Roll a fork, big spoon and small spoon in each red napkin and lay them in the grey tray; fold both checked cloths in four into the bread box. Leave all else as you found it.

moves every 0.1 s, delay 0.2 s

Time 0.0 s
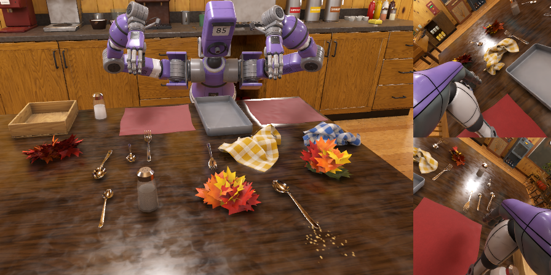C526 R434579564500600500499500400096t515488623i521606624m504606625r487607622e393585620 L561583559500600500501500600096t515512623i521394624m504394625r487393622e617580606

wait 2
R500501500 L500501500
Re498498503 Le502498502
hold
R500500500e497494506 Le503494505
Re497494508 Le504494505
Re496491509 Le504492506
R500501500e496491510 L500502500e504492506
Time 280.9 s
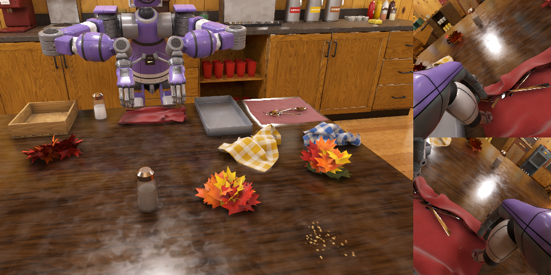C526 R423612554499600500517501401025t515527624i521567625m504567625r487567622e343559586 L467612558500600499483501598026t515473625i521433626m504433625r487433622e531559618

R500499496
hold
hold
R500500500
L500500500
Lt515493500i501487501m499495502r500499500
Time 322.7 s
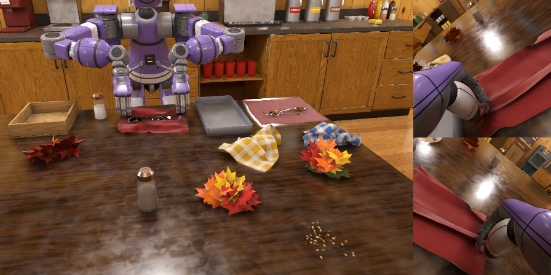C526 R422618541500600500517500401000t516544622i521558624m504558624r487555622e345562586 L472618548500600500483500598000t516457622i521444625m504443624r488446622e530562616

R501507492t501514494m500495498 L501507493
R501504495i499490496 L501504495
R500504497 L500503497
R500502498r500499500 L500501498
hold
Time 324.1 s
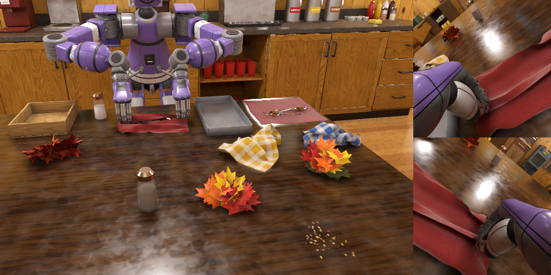C526 R423622536500600499517499401000t516544622i521558624m504557624r487554622e347563585 L472622544500600500483500598000t516457622i521444625m504443624r488446622e528564615

Rt501513495i499491497m500496499r500501500 Lt501487495i500509497m500503499
Rt500502499i500498499m500502500r500506500 Lt500498499i500502499m500498500r500494500
Rt499488501i500507500m500509500r500511500 Lt499512502i500492500m500491501r500492500
Rt499480502i500511501m500512501r500515500 Lt499519502i500487500m500488501r500488500
Rt499480502i500512501m500510501 Lt499519502i500486501r500491500
Rt500489501i500506501 Lt499511501i500492501r500491500
Lt500504500i500498500
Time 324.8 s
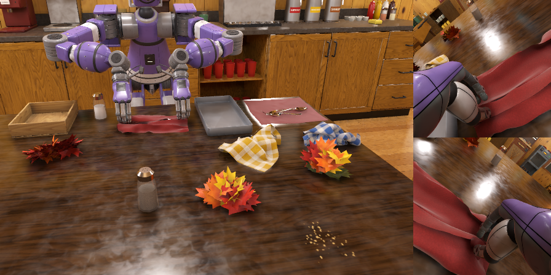C526 R423622536500600499517499401021t515530624i521566625m504567625r487566622e347563585 L472622544500600500483500598021t515470624i521435625m504433625r488436622e528564615

hold
hold
hold
hold
hold
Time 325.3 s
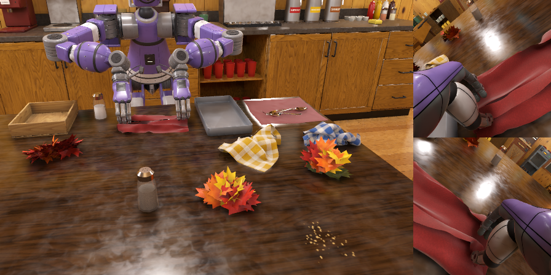C526 R423622536500600499517499401031t515523624i521570626m504570625r487570622e347563585 L472622544500600500483500598031t515476624i521430625m504430625r488430622e528564615

hold
hold
hold
hold
hold
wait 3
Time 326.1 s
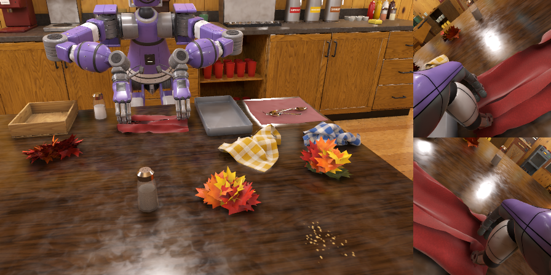C526 R423622536500600499517499401031t515523624i521570626m504570625r487570622e347563585 L472622544500600500483500598031t515476624i521430625m504430625r488430622e528564615

hold
hold
hold
hold
hold
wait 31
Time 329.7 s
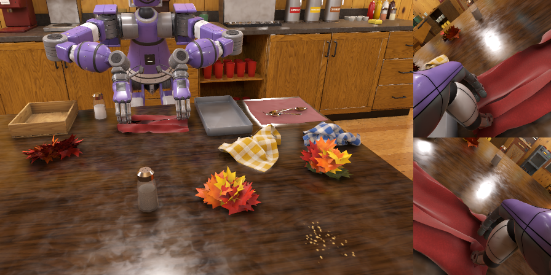C526 R423622536500600499517499401031t515523624i521570626m504570625r487570622e347563585 L472622544500600500483500598031t515476624i521430625m504430625r488430622e528564615

hold
hold
hold
hold
hold
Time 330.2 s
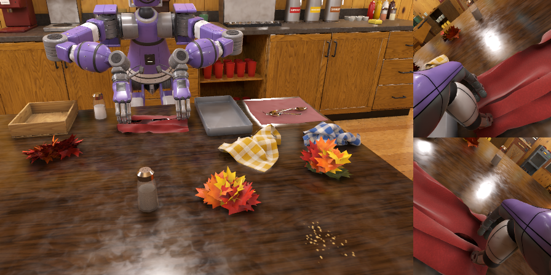C526 R423622536500600499517499401031t515523624i521570626m504570625r487570622e347563585 L472622544500600500483500598031t515476624i521430625m504430625r488430622e528564615

hold
hold
hold
hold
hold
hold
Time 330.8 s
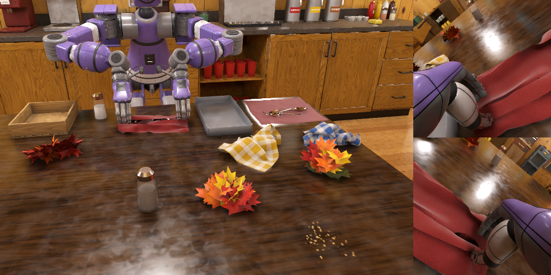C526 R423622536500600499517499401031t515523624i521570626m504570625r487570622e347563585 L472622544500600500483500598031t515476624i521430625m504430625r488430622e528564615

hold
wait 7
R501500498 L500500497
R501500495 L501500494
R502500491 L501500491
R502499489 L502499488
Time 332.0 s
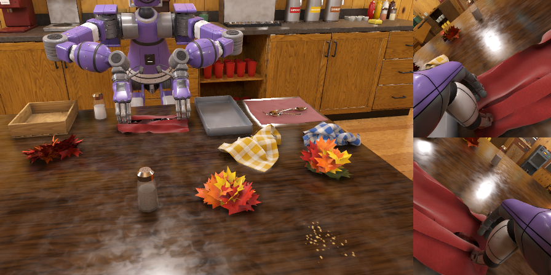C526 R423622536500600499517499401031t515523624i521570626m504570625r487570622e347563585 L472622544500600500483500598031t515476624i521430625m504430625r488430622e528564615

R503498488 L502498487
R502497488 L502497487499500500500
R502493489 L501492487e496493495
R502487489 L501487488
R503483491 L501483490
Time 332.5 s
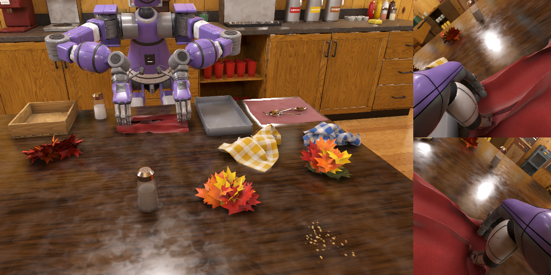C526 R424621530500600500517500401031t515523624i521570626m504570625r487570622e350563583 L473621538500600500483500598031t515476624i521430625m504430625r488430622e525564613

R503481492 L500482491
R503484494e503489498 L499484494
R502488496 L499488496
L499493498
hold
